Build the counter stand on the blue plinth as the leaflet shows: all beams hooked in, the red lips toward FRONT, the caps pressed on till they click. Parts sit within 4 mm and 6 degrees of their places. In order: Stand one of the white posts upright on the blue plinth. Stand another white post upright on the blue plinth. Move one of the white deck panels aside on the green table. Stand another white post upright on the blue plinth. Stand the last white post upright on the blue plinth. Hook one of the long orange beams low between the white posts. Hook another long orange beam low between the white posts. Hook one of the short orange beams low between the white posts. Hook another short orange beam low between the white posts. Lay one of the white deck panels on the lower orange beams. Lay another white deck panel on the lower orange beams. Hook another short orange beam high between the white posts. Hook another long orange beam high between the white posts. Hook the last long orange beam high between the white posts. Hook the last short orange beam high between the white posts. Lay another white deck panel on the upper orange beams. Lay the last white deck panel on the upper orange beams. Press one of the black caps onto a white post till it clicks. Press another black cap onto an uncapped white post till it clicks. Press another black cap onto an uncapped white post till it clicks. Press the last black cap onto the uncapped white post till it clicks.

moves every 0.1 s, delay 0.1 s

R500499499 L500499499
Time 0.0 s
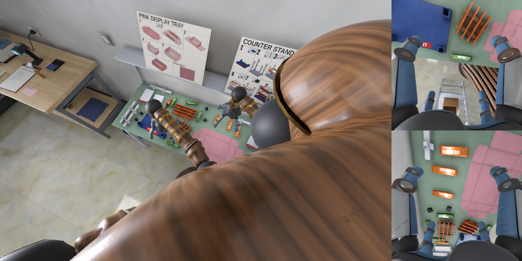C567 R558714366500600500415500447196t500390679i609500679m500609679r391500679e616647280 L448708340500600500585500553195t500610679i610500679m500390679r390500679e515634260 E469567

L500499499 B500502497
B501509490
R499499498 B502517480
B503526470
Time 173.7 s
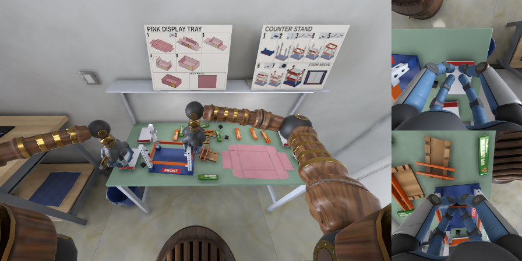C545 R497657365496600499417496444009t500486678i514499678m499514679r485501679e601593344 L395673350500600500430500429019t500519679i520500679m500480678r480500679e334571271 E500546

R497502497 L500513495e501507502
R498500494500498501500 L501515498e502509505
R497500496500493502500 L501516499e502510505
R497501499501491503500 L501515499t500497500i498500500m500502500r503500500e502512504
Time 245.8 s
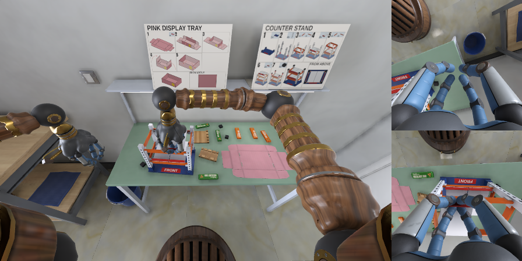C545 R474630347500600500431500572010t500484678i514499678m499513678r487501678e578571354 L371643339500600500410500457022t500521679i521500678m500480679r479500679e331552245 E500546

Rt500496500i504501500m501505500r496500500
Rt500496500r495500501
Rt500499500m501505501
Rt500501500
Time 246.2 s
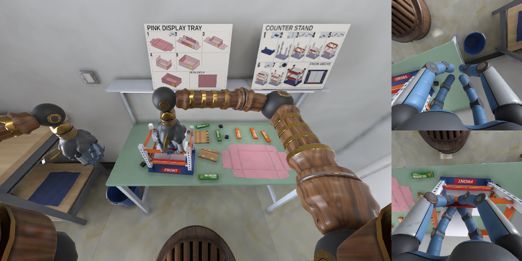C545 R474631347500600500431500572017t500480678i518500678m499516677r485501677e578571354 L371643339500600500410500457022t500521679i521500678m500480679r479500679e331552245 E500546

R502493499t500501500i499500499m501502501r498499501e499494500
R502481499t500503498i494500497m500497499r503499499e498486501
R512474499t500506497i490500495m500491496r509500496
R532476498499500500500i491500495m500491495r509500495
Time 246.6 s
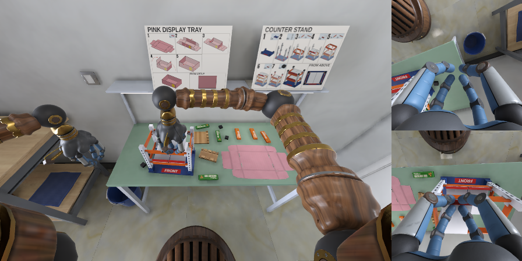C545 R475625347500600500431500572015t500482677i515500677m500517677r485500677e580566354 L371643339500600500410500457022t500521679i521500678m500480679r479500679e331552245 E500546

R549482499t500497502i504500502m500503502r496500502
R560493499498499500500t500495503i508500504m500507504r491500504e554500486
R563500499e559490480
R563505499498499499500r496500502e562486475
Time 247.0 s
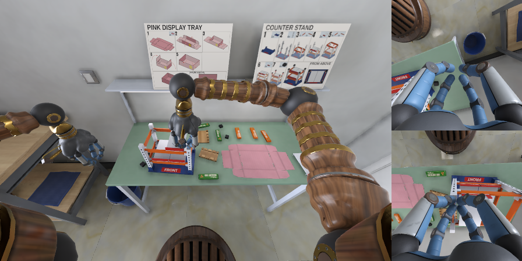C545 R497620347500600498430501572017t500481678i517500677m500517678r483500678e604564348 L371643339500600500410500457022t500521679i521500678m500480679r479500679e331552245 E500546

R563509498e560497471
R563511499498500499500e556509468
R562513499498500500500e554512465
R562515499e551513460
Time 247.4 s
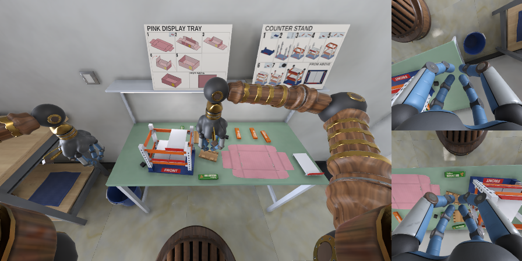C545 R524624347500600496430503571020t500480679i519499678m500519679r480500679e630566333 L371643339500600500410500457022t500521679i521500678m500480679r479500679e331552245 E500546

R562515499499499499500e548514458
R561516498e543514456
R560517498499500499500e539512454
R561516499499500499500e537509451
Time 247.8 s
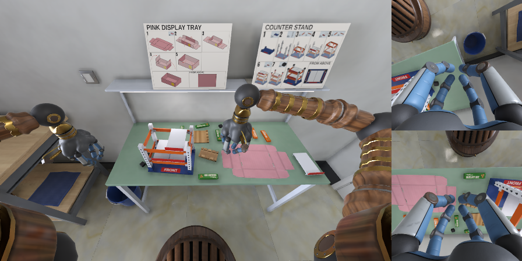C545 R550632347500600495429503570020t500480679i519499678m500519679r480500679e650572312 L371643339500600500410500457022t500521679i521500678m500480679r479500679e330552245 E500546

R561518498499499499500e532511451
R561517499499499499500e527509452
R561517499e523506453
R561517499499500499500e520506454
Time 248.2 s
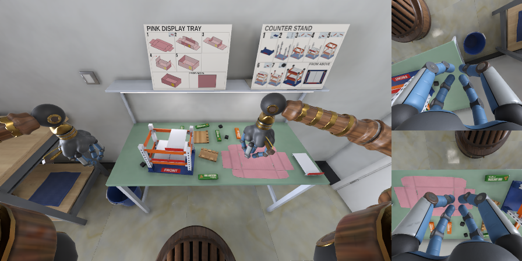C545 R577640347500600493428505569020t500480679i519499678m500519679r480500679e664576290 L371643339500600500410500457022t500521679i521500678m500480679r479500679e330553245 E500546

R560518499e515507458
R560518499e512505460
R560518499499499499500e510503464
R561517499e508503466
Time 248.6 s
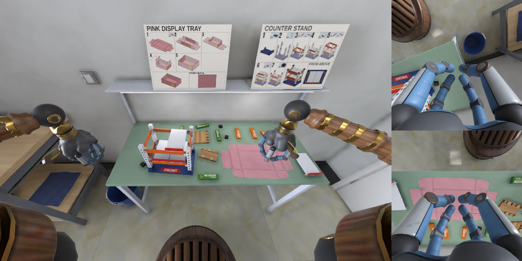C545 R604648348500600492428506569020t500480679i519499678m500519679r480500679e670579271 L371643340500600500410500457022t500521679i521500678m500480679r479500679e330553246 E500546

R560517499e506503469
R560517499500500499500e504503474
R559518499e503502478
R559517499499499499500
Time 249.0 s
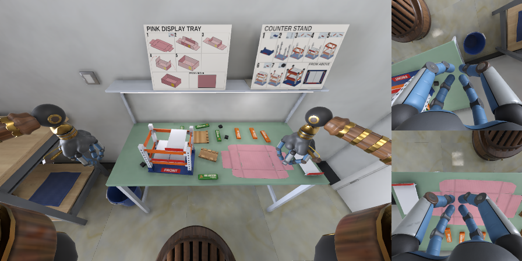C545 R630656348500600490427506568020t500480679i519499678m500519679r480500679e672581258 L371643340500600500410500457022t500521679i521500678m500480679r479500679e330553246 E500546

R560517499
R560518499
R559518499500500499500e500502495
R557516499
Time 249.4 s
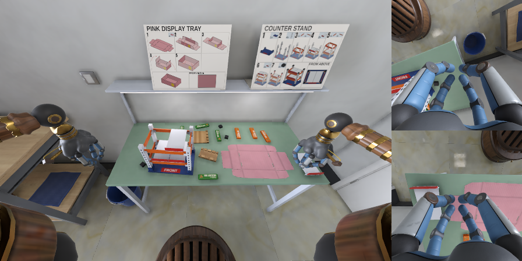C545 R657664348499599489427507568020t500480679i519499678m500519679r480500679e673583253 L371643340500600500410499457022t500521679i521500678m500480679r479500679e330553246 E500546

R550514500500499498500
R540511500
R526506500
R510502500
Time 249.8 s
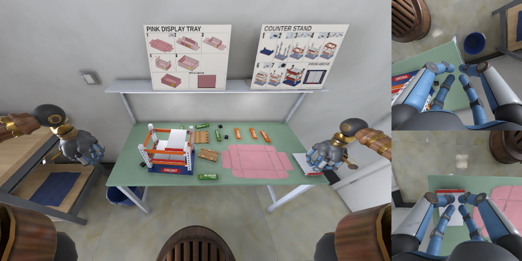C545 R677670348500599488426508567020t500480679i519499678m500519679r480500679e672585253 L371643340500600500410499457022t500521679i521500678m500480679r479500679e330553246 E500546

hold
hold
hold
hold
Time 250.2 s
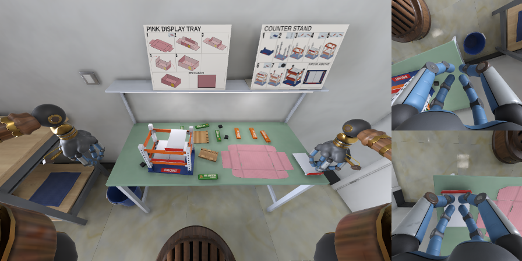C545 R679671348501599488426509567020t500480679i519499678m500519679r480500679e672585253 L371643340500600500410499457022t500521679i521500678m500480679r479500679e330553246 E500546

hold
R498499500e501495504
Re501495504
R499498500
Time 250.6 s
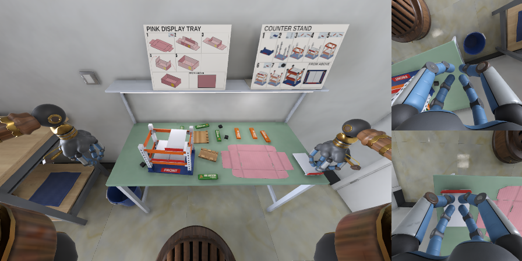C545 R678670348501599488426509567020t500480679i519499678m500519679r480500679e672583253 L371643340499600500410499457022t500521679i521500678m500480679r479500679e330552246 E500546

hold
hold
R502506489
R504513480500499500500
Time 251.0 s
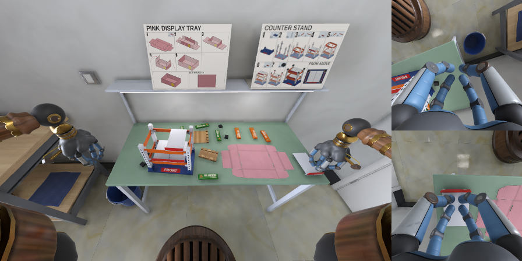C545 R678670348501599488426509567020t500480679i519500678m500519679r480500679e672583252 L371643340499600500410499457022t500521679i521500678m500480679r479500679e330552246 E500546

R504516484
R501516495500499500500
R500517500
R499516500
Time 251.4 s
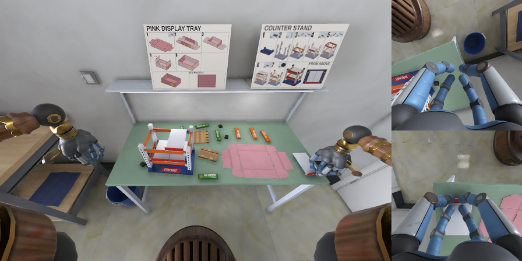C545 R679678343501599488425509566020t500480679i519499678m500519679r480500679e672588250 L371642340499600500410499457022t500521679i521500678m500480679r479500679e330552246 E500546

R499509499
R500502498500500500500
R500501498
Rt500503500i498501501m500499501r502500501
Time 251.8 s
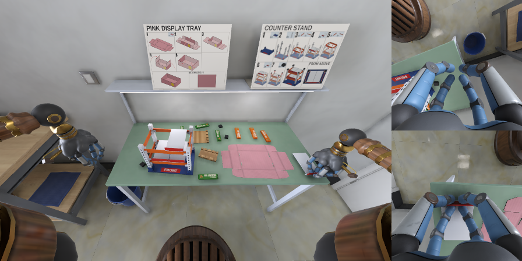C545 R680681343501599488425509566019t500480679i519499678m500519678r482500678e672589250 L371643340500600500410499457022t500521679i521500678m500480679r479500679e330552246 E500546

Rt500505501i496501501m500496501r504500501
Rt500505500i495500500
Rt500501500i494500500m500495500r505500500
Ri499500499m500495500r505500500
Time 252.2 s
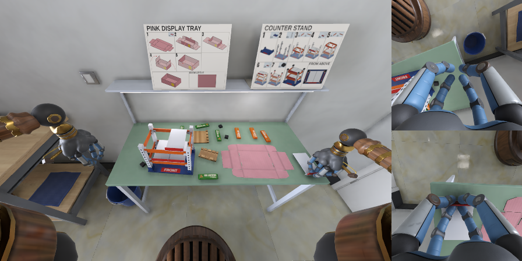C545 R680681343501599488425509566012t500484680i516500680m500515679r485500679e672589250 L371643340500600500410499457022t500521679i521500678m500480679r479500679e330552246 E500546

Rt500504498i495500497m500497498r503500498
Rt500510495i489501493m500492494r509500494
Rt500514493i482501490m500486491r514500491
Rt500513492i482501489m500484490r516500490
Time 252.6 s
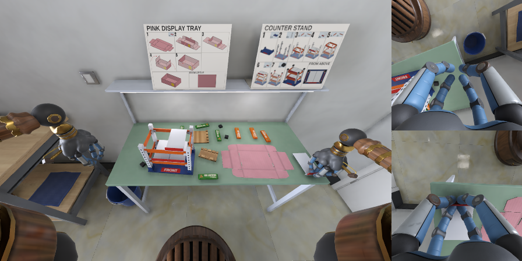C545 R680681343501599488425509566008t500486679i514499678m500513678r488500678e672589250 L371643340500600500410499457022t500521679i521500678m500480679r479500679e330552246 E500546

Rt500512494i484501491r516499491
Rt500511494
Ri485502491m501484491r515498491
hold
R498498499
R492486499
R483474499t500509495i488503493m501487492r513497492e502487497
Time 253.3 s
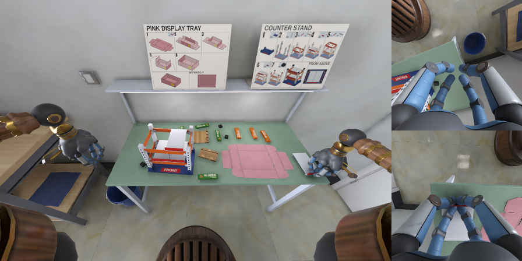C545 R679681343501599488425509566006t500487678i512499678m500512678r488501678e672588249 L371643340499600500410499457022t500521679i521500678m500480679r479500679e330552246 E500546

R466469498501501500500t500507496i490503495m501489494r510497494e503484495
R449470498502501500500i491503495r511497494e502489495
R441472498t500508495i490503494m502488493r512497493e501494499
R440473499502501501500t500509495i488503493m502486492r514497492e501493503
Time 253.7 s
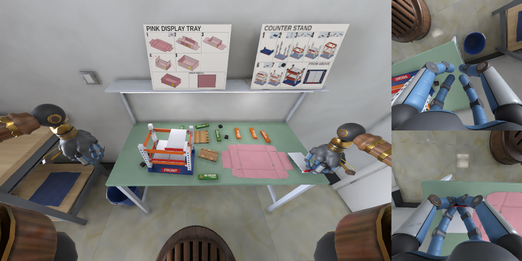C545 R662668342502599490426508567007t500487678i512499678m499513678r487501678e673583247 L371643340499600500410499457022t500521679i521500678m500480679r479500679e330553246 E500546

R439476499502501501500t500510494i487503492m502484490r516496490
R439476499502501501500t500511494i486503492m502483490r517496490
R439476499e500496518
R438476498501501501500i486504492e499495524
